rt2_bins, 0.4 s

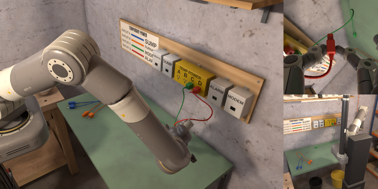R 633 -258 260, 66 62 -42, -69 30 -65, 11, tips 0 -18 174, 30 95 176, 0 17 177, -30 95 176. Camera 150 -733 887, 44 70 -57, 84 -54 -1

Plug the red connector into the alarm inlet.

0 133 117 158 115 72 139 255 128 128 128 128 128 128 128 128 128 128 128 128
